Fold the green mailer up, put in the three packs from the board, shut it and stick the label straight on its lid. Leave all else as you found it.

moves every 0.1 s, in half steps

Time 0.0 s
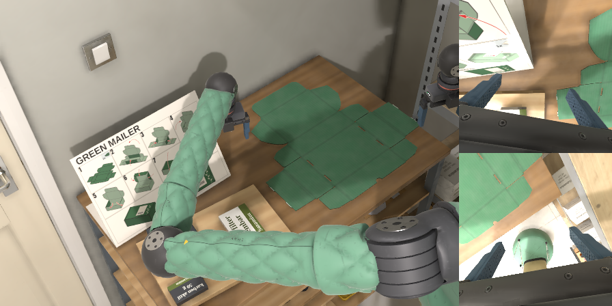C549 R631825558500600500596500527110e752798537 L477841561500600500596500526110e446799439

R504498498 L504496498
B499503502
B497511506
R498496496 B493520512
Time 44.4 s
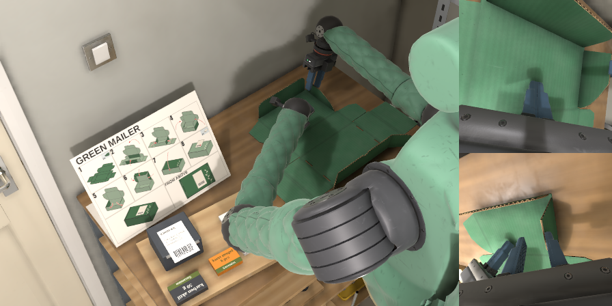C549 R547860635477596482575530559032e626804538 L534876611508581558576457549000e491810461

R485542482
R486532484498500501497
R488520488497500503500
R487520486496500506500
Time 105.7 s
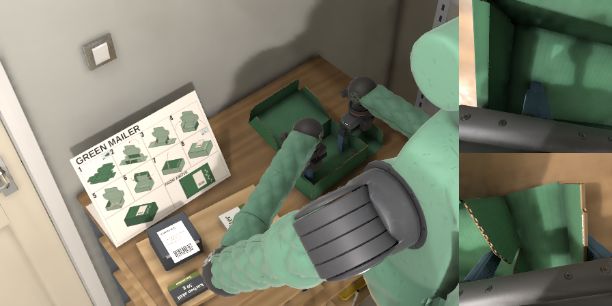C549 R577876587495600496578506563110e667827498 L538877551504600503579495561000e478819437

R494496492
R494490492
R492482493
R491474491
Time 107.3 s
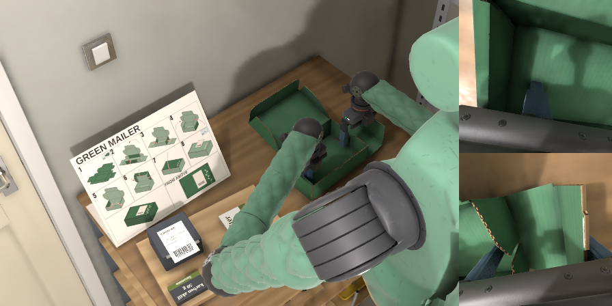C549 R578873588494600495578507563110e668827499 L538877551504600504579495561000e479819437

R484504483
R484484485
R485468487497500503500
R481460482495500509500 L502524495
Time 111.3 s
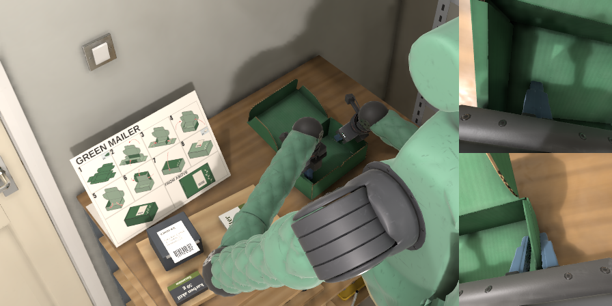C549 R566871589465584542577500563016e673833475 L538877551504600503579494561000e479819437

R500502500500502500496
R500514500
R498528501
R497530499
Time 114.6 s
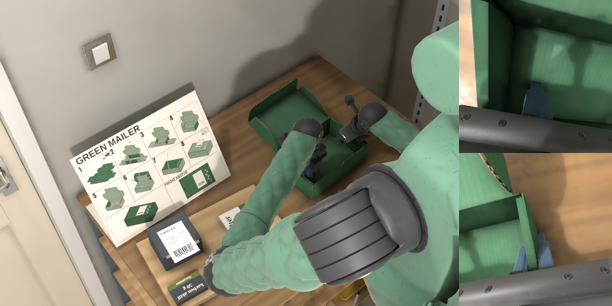C549 R567874589467585541577500563009e672833477 L538877551504600504579494561000e479819437

R500498500500500500500
hold
R498498501503502503508
hold
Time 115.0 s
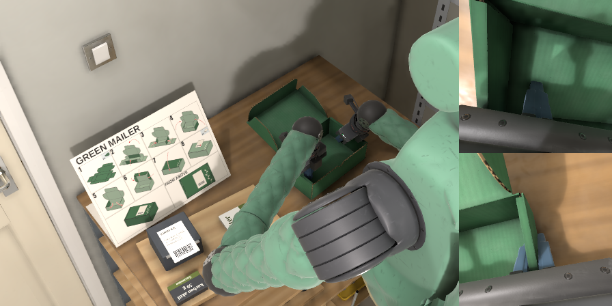C549 R566874589468586539577500564009e673833478 L538877552504600503579495562000e479819437

hold
R500494496500500500500
hold
hold
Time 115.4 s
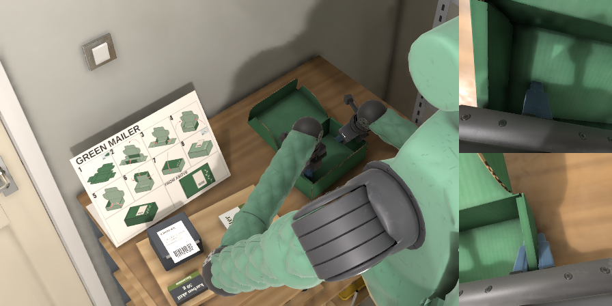C549 R567874589468587538577500564010e673833478 L538877552504600504579494561000e479819437

hold
hold
R499496498500500500500
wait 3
R495518498506502504510 L500500496
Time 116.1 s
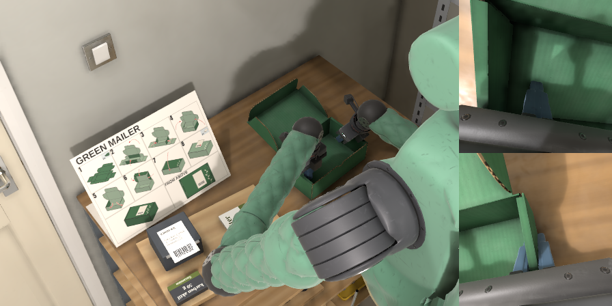C549 R567874589468587538577500564009e673833478 L538877552504600504579494561000e479819437

R493538499510504507504 L501486497
R495542498 L498450496502506505500
R496542495 L496416500505514511500
L495400498507516515500
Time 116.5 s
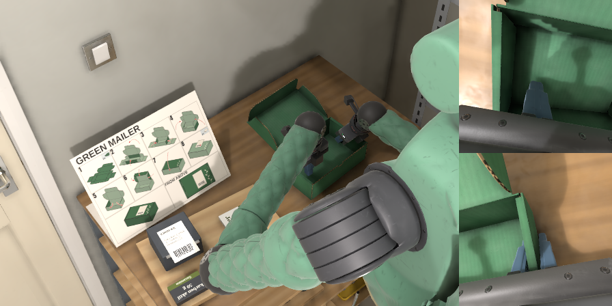C549 R566874589468586539577500564013e672833478 L538867551500600506582496557000e476817438

R495536498507502506511 L492404493507514515500e463472521
R495524498 L476422480507508510500
R495508498 L459450464503500503540
R495494498 L439474444504494498540
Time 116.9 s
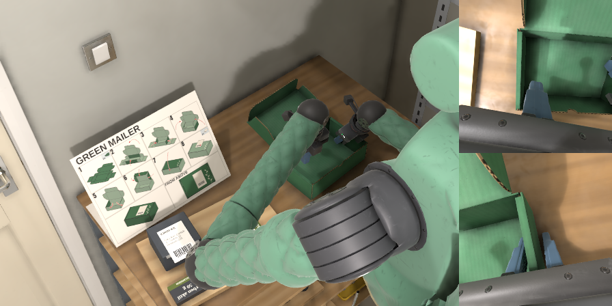C549 R566874589468587538577501564024e672833478 L533852547494599510585500553004e468813437

R498482495512502508500 L432488432503492497540
R508474483520502515500 L428496423502494499540
R521468469527502521500 L428500421500500500540e441484424
R531468462531500523500 L432500419499504503540
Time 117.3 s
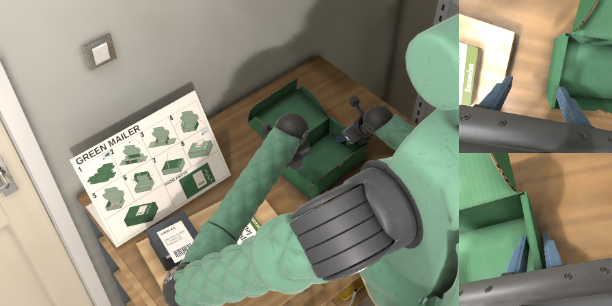C549 R568870586461579548578500563024e678834469 L518851533495599512583498555084e456812420

R531468462531500525500 L431502422499504503526
R530470464531500525500 L430504424498504501500
R526472466528500522500 L428504425496504502500
R517482479517500514500 L428502425e447464423
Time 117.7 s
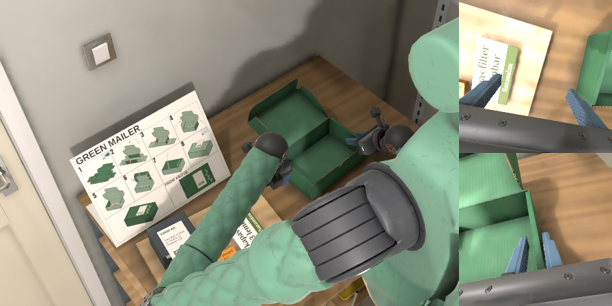C549 R574864579449559563578500563024e688832452 L503851517494599511585500553110e444807403

L430504424498504501500
L430504424499506503500
R502500499501500502500 L437502430
L459500453498502501500
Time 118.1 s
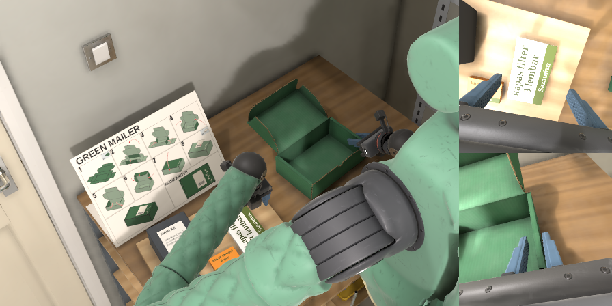C549 R575863578448556564578500563024e689832450 L488852502493599510587501550110e434798385

R503498497
R502498499
hold
hold
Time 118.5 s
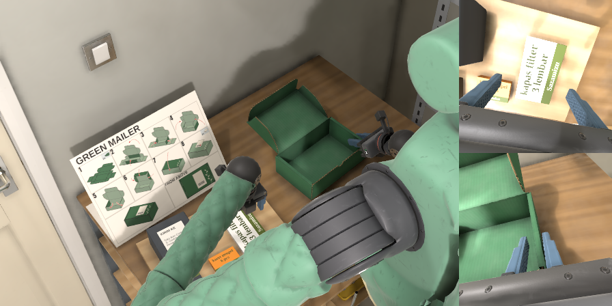C549 R575863578448556564578500563024e689832449 L486852500493599510587501550110e432797383

hold
L503498497
R504500498 L504500498
R504500498
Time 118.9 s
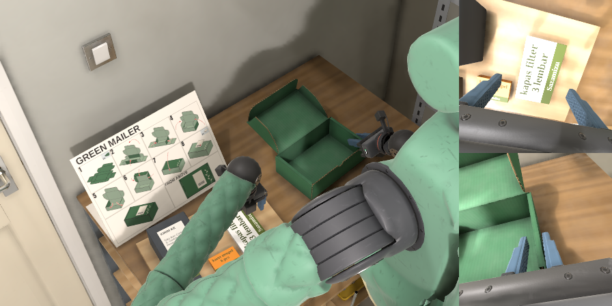C549 R575863578448556564578500563024e689832449 L487852500493599510587501550110e432797383

hold
hold
L504524505490500493500
L504552509483502488500
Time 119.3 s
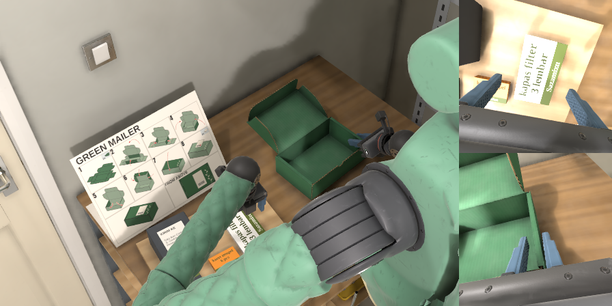C549 R575863578448556564578500563024e689832449 L487856501496600505587501549110e433798384

L504572509484502490500
L503574503
L504560498497500499500e512514508
L503536497
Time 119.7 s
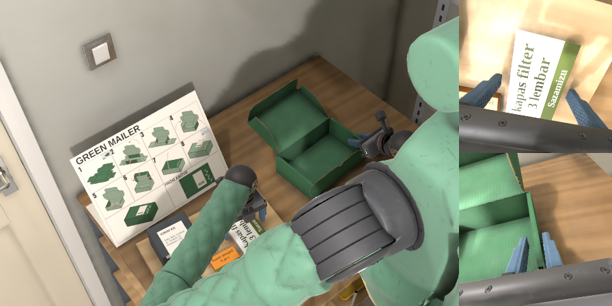C549 R575863578448556564578500563024e689832449 L487870502499600500587501549110e437802387

L500516500
L502504499
hold
L502498499500500500472
hold
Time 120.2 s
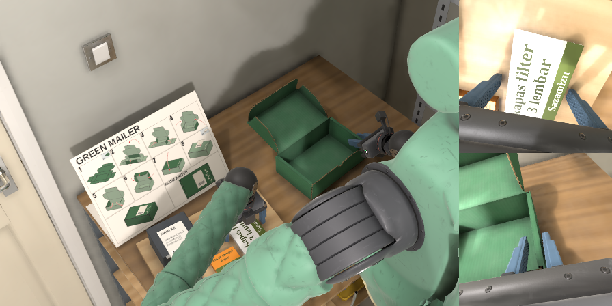C549 R575863578448556564578500563024e689832449 L487871502499600500587501549110e437802387

hold
hold
hold
hold
